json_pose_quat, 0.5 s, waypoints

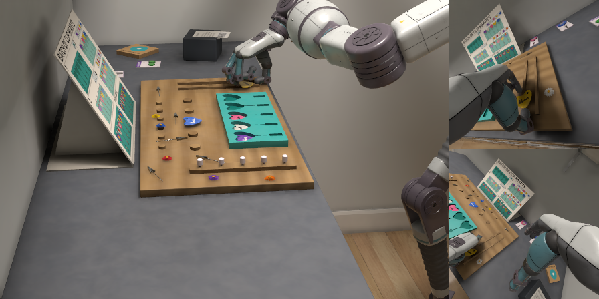R 537 -546 283, 0 0 -100, 100 0 0, 119, tips 21 -14 152, 30 130 154, 6 130 155. L 545 -377 21, 11 0 -99, -99 4 -11, 29, tips 24 -23 133, 25 -92 135, 8 -54 93. Camera 1542 1374 696, -43 -81 -40, -88 47 0
{"right": {"position": [0.537, -0.546, 0.283], "rotation": [0.000, 0.707, 0.707, 0.000], "gripper": 0.119, "thumb": [0.021, -0.014, 0.152], "index": [0.030, 0.130, 0.154], "middle": [0.006, 0.130, 0.155]}, "left": {"position": [0.545, -0.377, 0.021], "rotation": [0.039, -0.691, 0.720, -0.038], "gripper": 0.029, "thumb": [0.024, -0.023, 0.133], "index": [0.025, -0.092, 0.135], "middle": [0.008, -0.054, 0.093]}}

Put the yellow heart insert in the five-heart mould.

{"right": {"position": [0.537, -0.547, 0.283]}, "left": {"position": [0.544, -0.377, 0.020], "rotation": [0.038, -0.691, 0.721, -0.035], "gripper": 0.020, "thumb": [0.024, -0.030, 0.133], "index": [0.025, -0.086, 0.135]}}
